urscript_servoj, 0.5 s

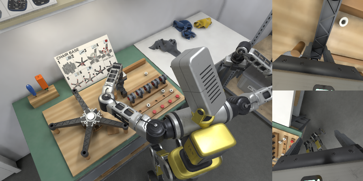R joints 126 89 -101 122 -76 111 -110, 300 -380 257, 0 0 -100, -57 -82 0, 110. L joints 84 39 -93 67 88 -82 48, 553 278 70, 0 0 -100, 33 -94 0, 35. Torso joints 374. Base. Camera -231 401 1124, 55 -18 -81, -31 -95 -1
servoj([2.1971, 1.5575, -1.7582, 2.1300, -1.3178, 1.9348, -1.9114]) # right
rq_move(0) # right
servoj([1.4672, 0.6822, -1.6314, 1.1717, 1.5408, -1.4239, 0.8355]) # left
rq_move(174) # left
set_torso([0.374])
set_base([0.000, 0.000, 0.0000])

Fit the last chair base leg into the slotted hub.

servoj([2.1989, 1.5573, -1.7565, 2.1301, -1.3158, 1.9373, -1.9104]) # right
servoj([1.5783, 0.7547, -1.6356, 1.2655, 1.5882, -1.5084, 0.7578]) # left
rq_move(197) # left
